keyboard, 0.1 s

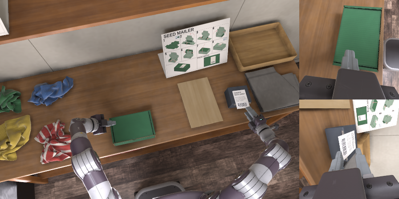R 547 1271 431, -25 42 87, -12 -91 40, 30. L -200 1230 351, 60 75 28, 20 19 -96, 0. Base. Camera 1390, 0 93 37, 100 0 0

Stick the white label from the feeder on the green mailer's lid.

R> f11 w5 i4 j1 L> d1
